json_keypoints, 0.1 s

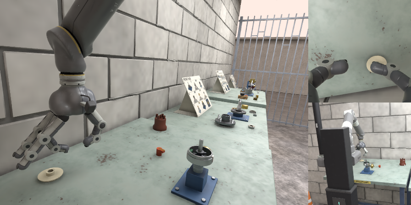R 699 104 95, -1 -1 -100, 30 95 -1, 38, tips 0 -32 158, 30 125 157, 0 30 160, -30 125 157. Base. Camera 297 406 345, 47 -85 -23, -87 -49 6
{"arm": {"points": [700.7, 105.0, 215.5, 690.2, 76.3, 95.8, 707.9, 131.9, 95.2], "thumb": [0.0, -32.1, 157.9], "index": [30.3, 124.6, 156.8], "middle": [0.0, 29.5, 159.9], "ring": [-30.3, 124.6, 157.1]}, "base": [0.0, 0.0, 0.000]}

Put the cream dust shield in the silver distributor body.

{"arm": {"points": [743.3, 126.5, 200.4, 739.5, 98.2, 80.3, 747.5, 155.8, 80.6], "thumb": [0.0, -32.5, 157.9], "index": [30.3, 124.7, 156.7], "middle": [0.0, 29.7, 160.0], "ring": [-30.3, 124.2, 157.3]}, "base": [0.1, 0.0, 0.000]}
